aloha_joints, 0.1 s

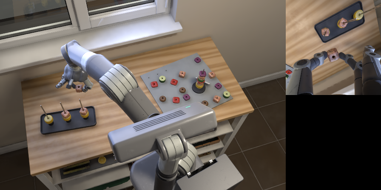R joints -31 36 -20 87 1 64 -56, 662 196 1048, 7 7 -99, 72 68 10, 33, tips 0 -30 175, 30 102 174, 0 26 178, -30 99 175. Torso joints 815. Base. Camera -228 314 2266, 48 -26 -84, -48 -88 0
[-0.537, 0.631, -0.347, 1.519, 0.009, 1.118, -0.974, 0.21, 0.000, -0.030, 0.175, 0.030, 0.102, 0.174, 0.000, 0.026, 0.178, -0.030, 0.099, 0.175, 0.815, 0.000, 0.000, 0.000]

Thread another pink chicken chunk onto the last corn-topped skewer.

[-0.627, 0.677, -0.361, 1.407, -0.008, 1.191, -0.895, 0.12, 0.000, -0.023, 0.174, 0.030, 0.108, 0.170, 0.000, 0.015, 0.175, -0.030, 0.099, 0.175, 0.815, 0.000, 0.000, 0.000]
